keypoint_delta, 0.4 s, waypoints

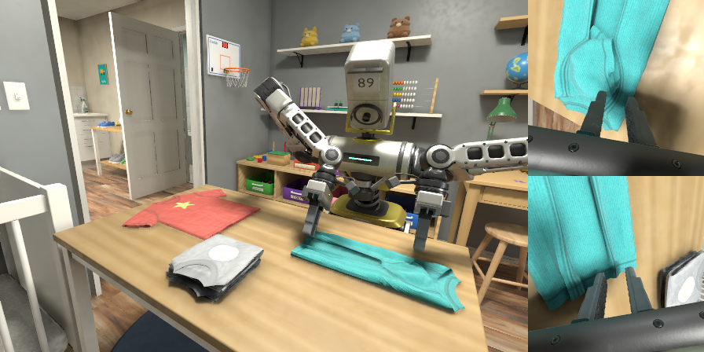R 125 316 631, -31 83 -47, -40 -56 -73, 26. L 368 309 555, -21 93 -31, 47 37 80, 26. Base. Camera 1143, 1 26 97, 100 -2 0

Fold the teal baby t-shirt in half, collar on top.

R510461522508514545535529519 L452468505503502529534515514 B500500500
